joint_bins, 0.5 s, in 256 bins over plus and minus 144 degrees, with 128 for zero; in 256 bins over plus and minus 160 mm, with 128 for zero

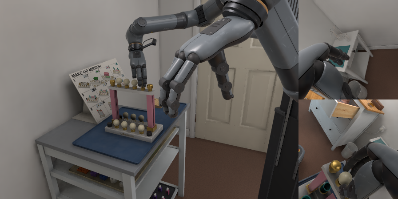R joints -11 68 1 109 101 -73 -69, 410 -381 1047, -3 0 -100, 22 98 -1, 26, tips 16 26 123, 26 69 125, 6 68 125, -14 43 57. L joints 5 1 -12 140 -7 -108 10, 453 203 1198, 0 0 -100, -100 0 0, 96, tips 17 13 122, 29 -106 123, 6 -107 125, -18 -107 121. Torso joints 868. Camera 627 521 1346, -24 -89 -38, -96 28 -4

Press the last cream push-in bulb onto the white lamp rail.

122 132 138 131 133 125 128 146 129 118 129 129 138 128 128 139 128 128 126 135 128 128 128 128 128 128 128 255 128 128 128 128 128 128 128 128 128 128 128 128 128
